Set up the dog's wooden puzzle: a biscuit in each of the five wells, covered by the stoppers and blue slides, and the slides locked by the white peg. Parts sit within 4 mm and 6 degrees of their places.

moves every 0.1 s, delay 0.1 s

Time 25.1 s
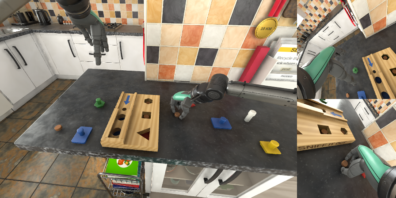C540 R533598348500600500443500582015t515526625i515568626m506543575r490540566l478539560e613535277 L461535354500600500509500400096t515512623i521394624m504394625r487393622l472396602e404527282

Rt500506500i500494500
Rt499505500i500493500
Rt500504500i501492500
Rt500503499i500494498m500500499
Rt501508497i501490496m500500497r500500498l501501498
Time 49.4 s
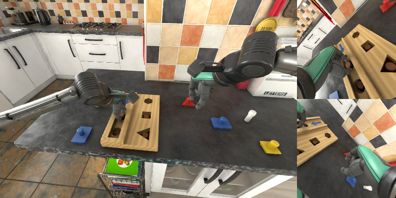C540 R540566332501600500482500598017t514525625i515569626m506543574r490540566l479539560e619527267 L473589337500600500483500401014t515473624i515434625m507456564r490458557l478458552e394553271

Lt500502500m500501505r500500503l500501501
L500499500m500501507r500501504l501503503
L500495500m499501507l501502506
L500490500m499500503r500503504
L500487500m500500502r500502503
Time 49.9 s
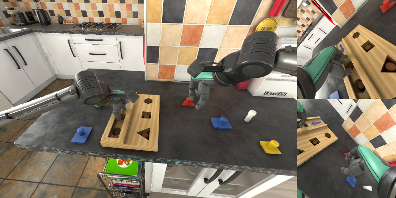C540 R540566332501600500482501598017t514525625i515569626m506543574r490540566l479539560e619526267 L473587337500600500483500401016t515475624i515431625m506457571r490460562l479461557e394553271

L500488500m500500502r500501503l500500502
L500492500l500500502
Lm500500502
Lm500499502r500499501
Lr500499501
R501499500 L500499500t500501500i500499500
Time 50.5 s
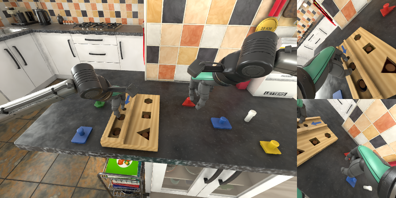C540 R540566332501600500482501598017t514525625i515569626m506543574r490540566l479539560e619526267 L473583337500600500483500401016t515475624i515431625m506457574r490460565l479461560e394551271

R506499500 L497496502
R513499501 L492492506500501500500
R522500501 L482491514
R527500502501500501500 L473493522500502500500
R524500502 L466494528500503500500e491491493
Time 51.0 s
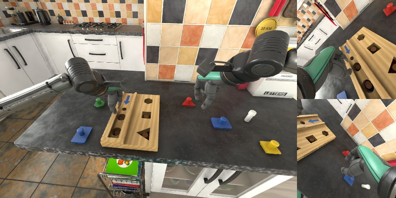C540 R548566332500600500482500598017t514525625i515569626m506543574r490540566l479539560e622528260 L466581342500600500481500402018t515476624i515430626m506456574r490460566l479461560e392550270

R517501501 L462495531500503500500
R508501501 L460497532500503500500
L460499531500503500500
R500500500 L463499529500503500500
L469500525
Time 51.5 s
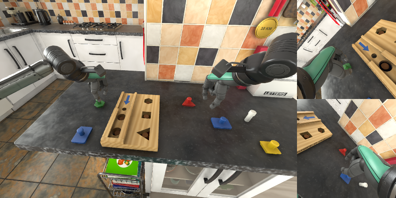C540 R552567333500600500482499598017t514525625i515569626m506543574r490540566l479539560e624530256 L447579357500600499475499403018t515476624i515430626m506456574r490460566l479461560e390547268

L480504516501501500500
L491506507501501501500
L497506502
L499503501
hold
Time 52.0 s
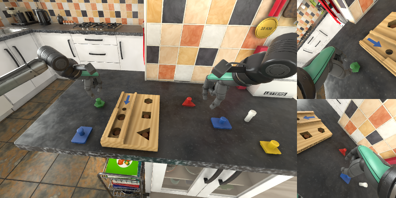C540 R552567333500600500482499598017t514525625i515569626m506543574r490540566l479539560e624530256 L442581362500600500474500403018t515476624i515430626m506456574r490460566l479461560e390548268

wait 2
L500505499
L500510499500500499500
L500515500
L500516500t500498500i499503500
L500516500t500496499i500504499
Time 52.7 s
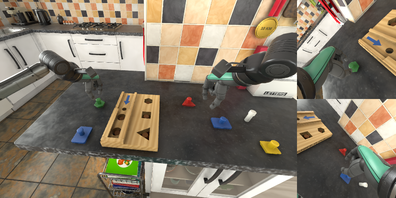C540 R552567333500600500482500598017t514525625i515569626m506543574r490540566l479539560e624530256 L442586362500600500474500403018t515476624i515430626m506456574r490460566l479461560e390550267

L500513499t500498500i500502500
L500507500t501496499i501504499
Lt501492498i501508498m500500497r500500498l500500498
Lt501500500i500501500m499500500r500500501l501500500
Lt500497500i500503500m500500499r500500499l500500499
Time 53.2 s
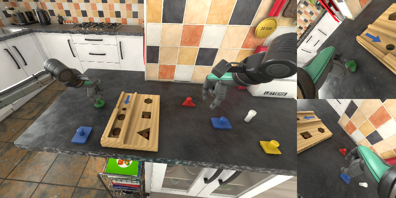C540 R552567333500600500482500598017t514525625i515569626m506543574r490540566l479539560e624530256 L442590362501600500474500403008t515470623i516437624m506456573r490460565l479461559e390551267

Lt500493499i501508498m500500497r500500497l500500497
L500498499t501488497i502512496r500500497l501500497
L500491500i501511497m500500497r500500497
L502482500t501488497m500500497r499500497l501499498
L511471500m500500497l500500498e503488508
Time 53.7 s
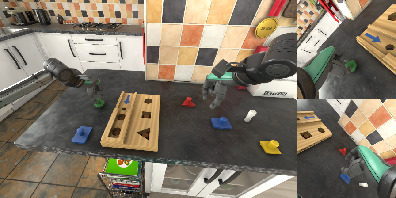C540 R552567333500600500482500598017t514525625i515569626m506543574r490540566l479539560e624530256 L442588362501600500474500403007t515469623i516438624m506456570r491460562l479461556e390550267

L523466500i502511497m500500497r500500497l500500498
L539470500t501488497i502513496m500500497r500499497l500500498
R501499500 L551479500
L557489499m500500497l500499498
L558494500
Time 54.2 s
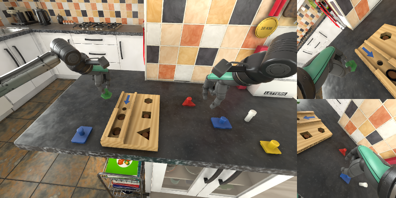C540 R553566333500600500482500598017t514525625i515569626m506543574r490540566l479539560e624530256 L459575362500600500474500403006t515469624i515438625m506456565r490459558l479460553e399546277

L558497500t501487496m500499498r500499499e532496523
L558497500e535494522
L557498499r500499499l500499499e537496520
L555499499e538498518
L547503499e533499514
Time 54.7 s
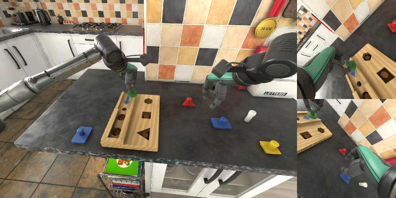C540 R553567333500600501482499598017t514525625i515569626m506543574r490540566l479539560e624530256 L488574362500600500474500403007t515469624i515438625m507455563r490458557l478459551e417545288

L536507499
L520509499
L507510499
L500508500
L499505500
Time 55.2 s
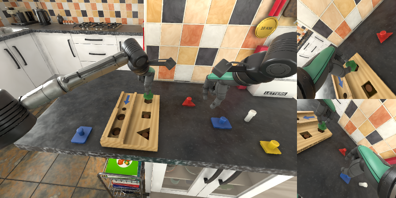C540 R553566333500600500482500598017t514525625i515569626m506543574r490540566l479539560e624530256 L500578362500600500474500403007t515469624i515438625m507455563r490458556l478459551e424546291

hold
hold
hold
L500503500500499499500
L500507500
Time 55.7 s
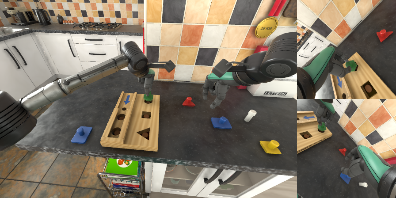C540 R553566333500600500482499598017t514525625i515569626m506543574r490540566l479539560e624530256 L500579362500600500475500403007t515469624i515438625m507455563r490458556l478459551e424546291

L500508499500499500500
L499505499
L500503500
L500503500
L500503500
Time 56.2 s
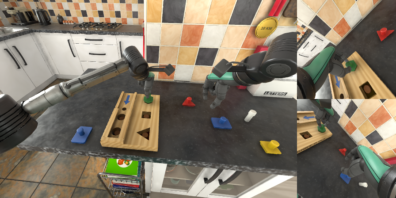C540 R553566333500600500482500598017t514525625i515569626m506543574r490540566l479539560e624530256 L500582362500600500475500403007t515469624i515438625m507455563r490458556l478459551e424548290

L499503500
L500503500
L500503499t501490497i501509497r500499500
Lt500497499i500503499
L500503500t500501500i500499500r500501500
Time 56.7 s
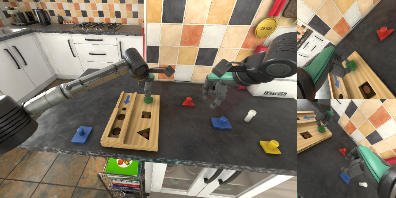C540 R553566333500600501482499598017t514525625i515569626m506543574r490540566l479539560e624530256 L500583362500600500475500403007t515469624i515438625m507455563r490457556l478458551e424548290

L500507500r500501500
L500511499
L499512499i500501500
L499511499m500500501r500500501l500500501
L499511499
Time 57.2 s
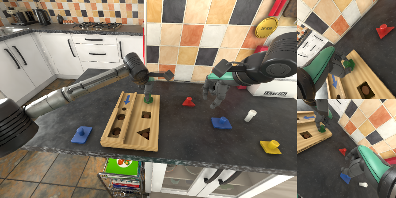C540 R553566333500600500482499598017t514525625i515569626m506543574r490540566l479539560e624530256 L500586362501600500475501403009t515470624i515437625m507455563r490458556l478459551e423550290

L499514499
L499517500i500501500
L499518500
hold
Lt501504501i500497500
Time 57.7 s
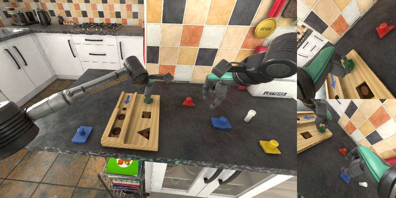C540 R553566333500600501482499598017t514525625i515569626m506543574r490540566l479539560e624530257 L501588362501600501475502403009t515470623i515436625m507455564r490458557l478459552e424552290

L499510500t501506501i500496500
L499504500t501507501
L500496500t501508501i500496500
L500487500t501509501i500495501e500490502
L500482500t500505501i500497501m500501501r500500501l500501501
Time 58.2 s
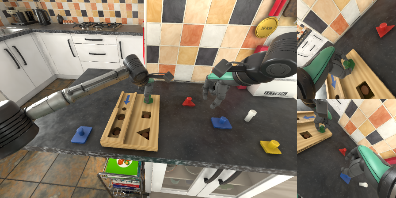C540 R553567332500600500482500598017t514525625i515569626m506543574r490540566l479539560e624530256 L500586361500600500475500403017t516476624i515432625m507455564r490458557l478459552e424550289

L499483499t499500500m500501505r500500503l501502503
L500491499t499498500m500501507r500501504l500501502
L500496500m500501507l501502503
Lm500500505l501502503
Lr500500502
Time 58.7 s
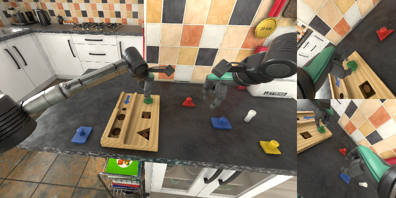C540 R553567333500600500482500598017t514525625i515569626m506543574r490540566l479539560e624530256 L500582362500600500475500403017t515476624i515431625m507457572r491459561l479461556e423548290

R500500501i500501500 L499499500m500500502l500500502
R499502507500499500500 L494494500m500500502r500500502
R498506516500498500500 L486489500r499500502l500500501
R497511529500496500500 L471487499l500500501
R496514540500494500500 L457487499r500500502l500500501
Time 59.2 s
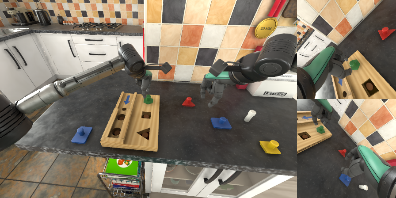C540 R552569339500600500479500598017t514525625i515570626m506543574r490540566l479539560e622529261 L494578361500600500475500403017t515476624i515431625m507457574r490459564l479462558e419547289

R495517547500493500500 L447487499
R495519550500492500500e482498532 L443487499l501499501e461493481
R496519548500493500500 L442488498e463494479
R497517543501494500500 L442488498e466495478
R498515529501496500500 L442488497e469496477
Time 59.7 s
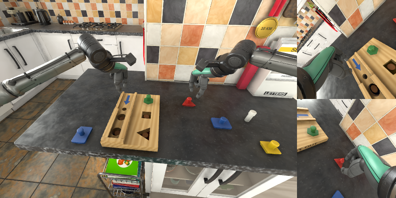C540 R550578362500600499468501595017t514525625i515570626m506543574r490540566l479539560e614529276 L467572360501600500475500403017t515476624i515431625m507457574r490459566l479461559e400545279

R499513515 L442488498500500501500e472495477
R499507505 L445489498e476495478
R500503502501500500500 L449490498
R500501501 L461493498
L474496499
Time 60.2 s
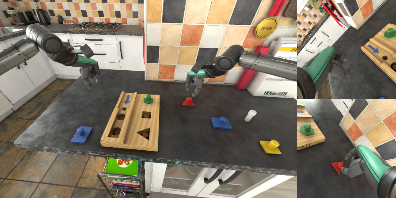C540 R550582367500600500466500594017t514525625i515570626m506543574r490540566l479539560e612530278 L440567360500600501475501403017t515476624i515431625m507457574r490459566l479461559e389543268

L487499500
hold
hold
hold
R501504499
R501510499
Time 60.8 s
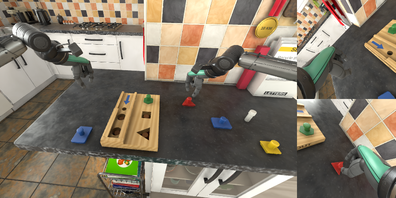C540 R550582367500600500466500594017t514525625i515570626m506543574r490540566l479539560e612530278 L437566359500600500475500403017t515476624i515431625m507457574r490459566l479461559e388543266

R501515500
R501517500t501502500i500498500
R500516500t501506499i501494499m500500499r500500499l500500499
R500513499t500501500i500497500m501500500r500499500
R500506500r500500501
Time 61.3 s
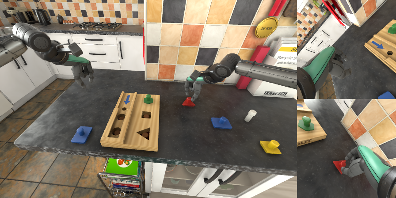C540 R550590366500600500466500594012t515528624i516567625m506543574r490540566l478539560e611533278 L437566359500600500475500403017t515476624i515431625m507457574r490459566l479461559e388542266

R500502500t500498500i499501500m500500501r500500501l501500500
hold
Rt500503500i500496500
Rt500505500i500495500
Ri500495500
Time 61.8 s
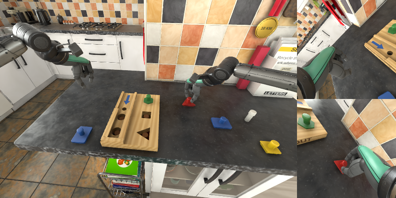C540 R550591367500600500466500594010t515528624i515564626m506543575r490540566l479539559e611533278 L437566359500600500475500403017t515476624i515431625m507457574r490459566l479461559e388543266

Rt500505500i501494500
Rt500502499i500497499
Rt500507498i501492497m500500498r500500498l500500499
Rt501513496i502487495m500500497r500500497l500500497
Rt501515496i502487496
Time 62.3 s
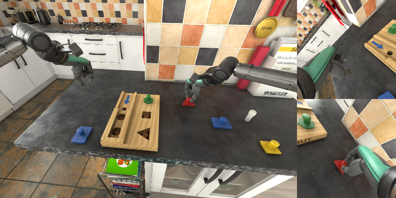C540 R550591367500600500466500594007t515530624i515561625m506543573r490540565l479539558e611533278 L437566359500600500475500403017t515476624i515431625m507457574r490459566l479461559e388543266

R500498499m500500497r500500497l501500497
R500492499i502487496m500500497r500500497l501501497
R498483498m500500497
R490475490501503500500m500500497r500500497l500500498
R479472480500506500500t502514496m500500497l500500498
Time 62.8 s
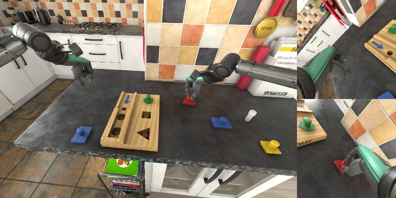C540 R549586366500600500466500594007t515531624i515561625m506544569r490540561l479540554e612532278 L437566359500600500475500403017t515476624i515431625m507457574r490459566l479461559e388543266

R469476471500509500500m500500497r500501497e498489502
R462483465500511500500e494488506
R459491462500512499500m500500497r500501498l500501499
R458493462500512500500
R459496461499512500500
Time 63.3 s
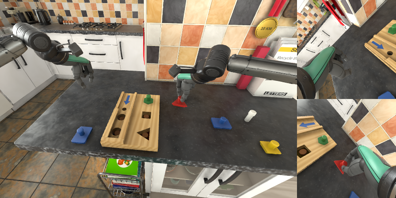C540 R530577348500600501485499599007t515531624i515561625m507544564r490541558l479540552e608527282 L437567360500600500475500403017t515476624i515431625m507457574r490459566l479461559e388543267

R459496462499512500500m500501498r500501499l500501499
R458496462500512500500e471490525
R458496461500512500500e465487526
R459496461499512500500r499501499
R460498463499511500500
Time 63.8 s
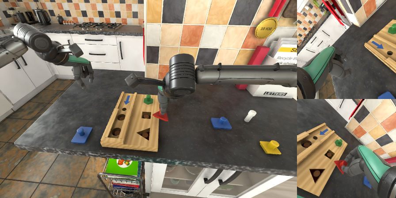C540 R509575329500600501506499600007t515531624i515561625m507545563r490542557l478541551e592523294 L437567360500600500475500403017t515476624i515431625m507457574r490459566l479461559e388543267

R467503469500510500500
R475506477500507500500
R486509487499504500500
R495510495
R500507500
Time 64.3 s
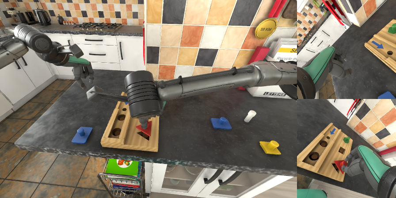C540 R498579318501600500517500599007t515531624i515561625m507545563r490542556l478541551e578524301 L437567360500600500475500403017t515476624i515431625m507457574r490459566l479461559e388543267

R501504500
hold
hold
hold
R499502500
R498505500
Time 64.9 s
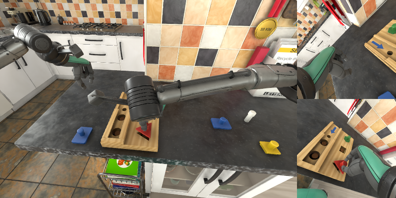C540 R498580318500600500517500599007t515531624i515561625m507545563r490542556l478541551e578524301 L437567360500600500475500403017t515476624i515431625m507457574r490459566l479461559e388543267

R498507500500501500500e497501502
R499506499e498499501
R500504499
R500501500
R500503499
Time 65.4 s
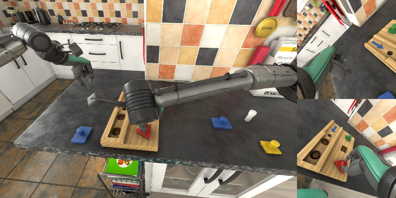C540 R498582318501600500518500598007t515531624i515561625m507545563r490542556l478541551e577524301 L437566360500600500475500403017t515476624i515431625m507457574r490459566l479461559e388543266

R500503500
R500503500
R500503500t501510497i501490497
Rt500504499i500497499
Rt500499500i500501500
